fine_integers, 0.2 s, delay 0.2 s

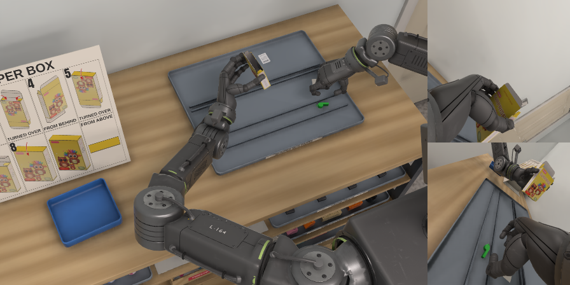R 543 -137 49, 0 0 -100, 31 95 0, 21, tips 14 16 91, 14 63 92, 5 37 62, -8 34 55, -18 33 50. L 601 59 184, 5 -93 36, -100 -7 -4, 56, tips 13 -6 104, 17 -74 106, 3 -74 105, -10 -73 102, -23 -71 92. Base. Camera -112 508 1182, 47 -24 -85, -40 -92 3
54337,-13708,4916,-4877,-31011,-73,2097,1418,1633,9094,1383,6303,9197,544,3676,6213,-795,3357,5515,-1829,3282,4958,60069,5931,18380,9472,-9382,14502,5551,1314,-574,10447,1748,-7389,10561,323,-7382,10514,-1030,-7341,10200,-2333,-7077,9182,0,0,0

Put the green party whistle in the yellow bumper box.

54337,-13729,3491,-4879,-31006,-27,2072,1424,1627,9093,1386,6308,9193,546,3691,6140,-800,3374,5447,-1819,3283,4967,60088,5953,18364,9473,-9374,14499,4034,1262,-2797,10154,1702,-6274,10536,264,-6682,10427,-994,-6934,10199,-2332,-7071,9182,6,-6,-1
